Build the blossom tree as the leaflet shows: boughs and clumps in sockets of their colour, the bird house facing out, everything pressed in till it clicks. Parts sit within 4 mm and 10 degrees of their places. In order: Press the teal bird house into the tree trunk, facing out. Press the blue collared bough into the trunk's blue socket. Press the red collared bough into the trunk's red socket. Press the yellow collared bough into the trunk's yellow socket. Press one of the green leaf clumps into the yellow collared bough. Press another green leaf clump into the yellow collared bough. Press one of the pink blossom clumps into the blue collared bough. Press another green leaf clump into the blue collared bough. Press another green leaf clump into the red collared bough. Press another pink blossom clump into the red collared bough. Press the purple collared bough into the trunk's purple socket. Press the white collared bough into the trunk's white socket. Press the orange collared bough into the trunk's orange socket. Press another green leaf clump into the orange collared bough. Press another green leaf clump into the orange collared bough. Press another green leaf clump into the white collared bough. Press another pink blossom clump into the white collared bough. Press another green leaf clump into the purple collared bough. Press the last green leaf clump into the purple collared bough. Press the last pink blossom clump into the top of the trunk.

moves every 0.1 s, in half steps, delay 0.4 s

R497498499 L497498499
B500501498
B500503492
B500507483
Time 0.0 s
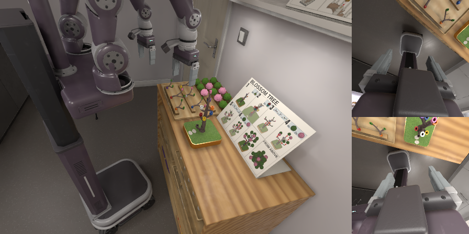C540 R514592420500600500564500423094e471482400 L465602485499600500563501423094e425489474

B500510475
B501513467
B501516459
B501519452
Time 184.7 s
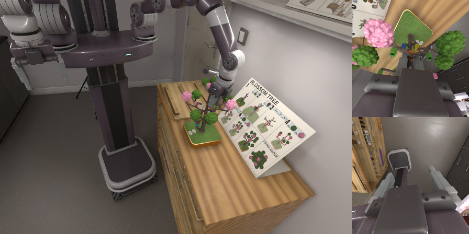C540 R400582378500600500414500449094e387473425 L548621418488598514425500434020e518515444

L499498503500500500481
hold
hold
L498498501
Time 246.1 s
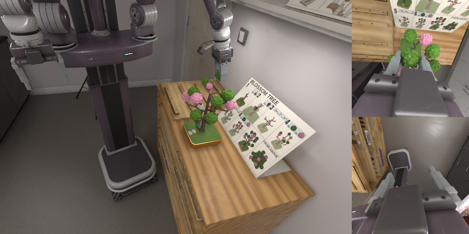C540 R400582378500600500414500449094e387474425 L555594434521598499516496401049e503488463

L507532501
L507538501
L504536500497500499500
L501530502
L496522502
L496520502
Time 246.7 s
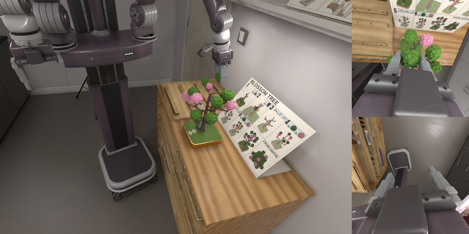C540 R400582378500600500414500449094e387474425 L556599434521598500516496401049e506491462

L498520501
L498520501
L498518501
L497518504
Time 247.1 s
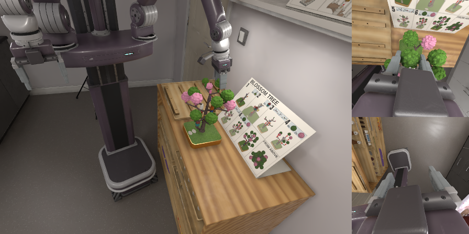C540 R400582379500600500414500449094e387473425 L556606434521598498516495401049e509495460

hold
L497518504501500502500
hold
hold
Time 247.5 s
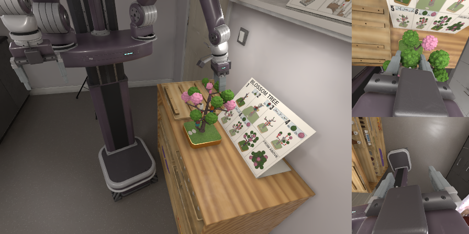C540 R400582379500600500414500449094e387473425 L556608433522598498516495401049e510496459

L499504503
L498494501
L498492501
hold
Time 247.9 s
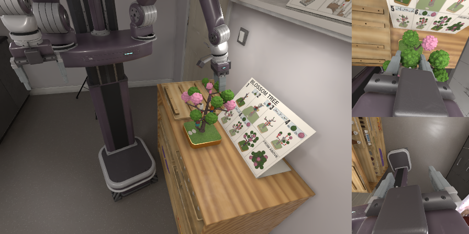C540 R400582379500600500414500449094e387474425 L556608433522598499516495401049e509496459

L497492504
hold
L498492501500500500515
hold
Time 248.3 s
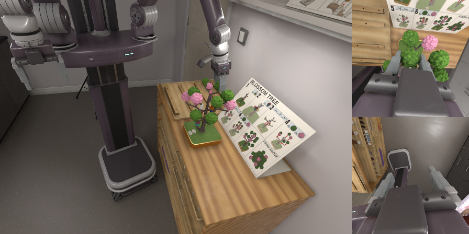C540 R400582378500600500414500449094e387474425 L556607433521598499516495401049e509496460

hold
hold
L496496502
L494480501
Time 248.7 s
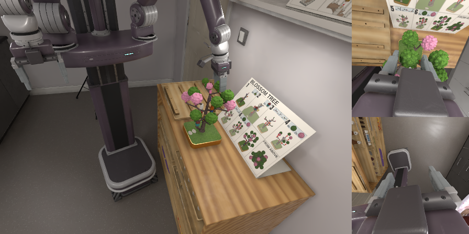C540 R400582378500600500414500449094e387473425 L557607433521598498516495401064e509495460

L490462507
L484448536501504502500
L480446570500508504500
L480470592501508506500
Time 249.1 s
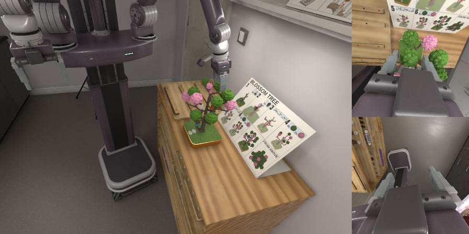C540 R400582378500600500414500449094e387474425 L556605433521598499516495401064e508494460

L479496603502508508500
L477516604502508508500
L477528604502508508500
L476538603503508510500
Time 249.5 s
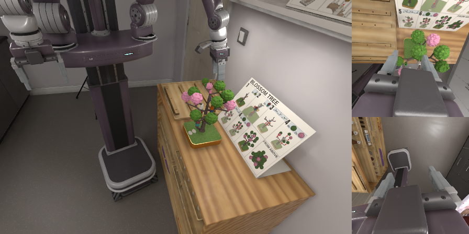C540 R400582378500600500414500449094e387473425 L553595444519598497512495401064e503487467

L475542601503508510500
Re500502500 L475546601502508508500e537518549
L480550601502510508500
L483554602503512507500
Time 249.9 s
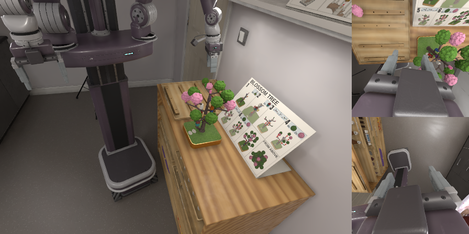C540 R400582379500600500414500449094e387474425 L549600466513599497506496400064e504484479

L486554600503512505500
L489554596503512505500
L493556597504512505500
L500558596505512502500
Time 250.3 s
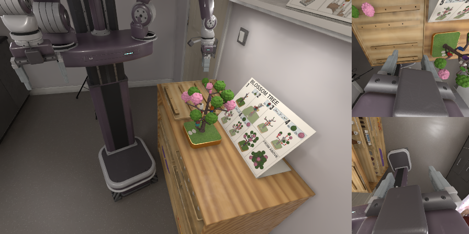C540 R400582379500600500414500449094e387474425 L545610488506600496499496400064e511488490

L505558593504512500500
L510556593503514501500
L516556592503514501500
L522558592504514498500
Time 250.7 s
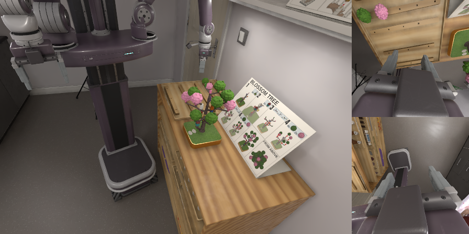C540 R400582379500600500414500449094e387474425 L544623509502600496489496401064e518498504

L527558589505514497500
L535558585506512499500
L539558581504512500500
L544558572504512498500
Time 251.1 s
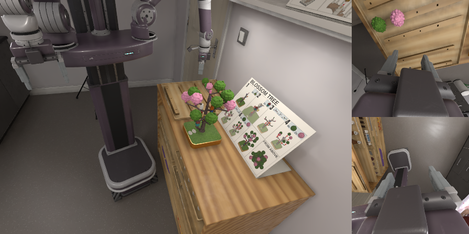C540 R400582379500600500414500449094e387474425 L548637531501600496478497403064e524514522

L542556560504508498500
L533546542504506500500
L524534526
L511518513504502498500
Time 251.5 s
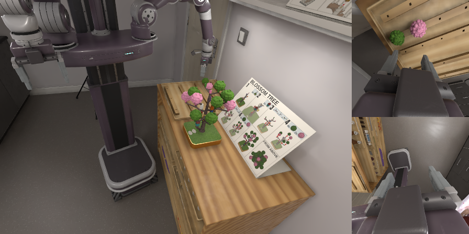C540 R400582379500600500414500449094e387474425 L558650548500600498468498405064e527532532

hold
hold
hold
L500516500
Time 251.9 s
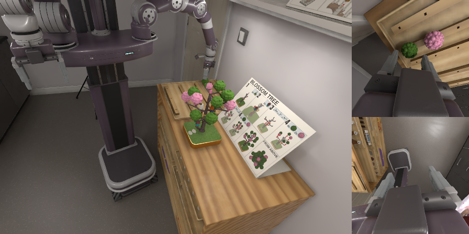C540 R400582379500600500414500449094e387474425 L563658555500600499465499406064e529544534

L498532501501500502500
L497538499
L499536498
L499528498
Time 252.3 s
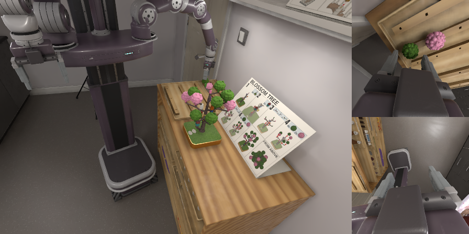C540 R400582379500600500414500449094e387474425 L564660555500600500465500406064e529545534

L497518499
L497508499
hold
L500498500
